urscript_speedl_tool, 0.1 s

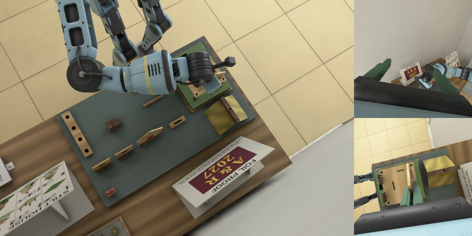R 198 1164 476, 30 93 19, 53 0 -85, 4. L 277 788 645, -8 15 -99, -98 19 11, 110. Base. Camera 1310, 7 96 29, 100 -8 0

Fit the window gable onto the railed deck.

speedl(in_tool([-0.007, -0.005, 0.020, 0.00, 0.00, 0.00]), a=5) # right
rq_move(255) # right
speedl(in_tool([0.000, 0.000, 0.000, 0.00, 0.00, 0.00]), a=5) # left
rq_move(0) # left
set_base([0.000, 0.000, 0.00])
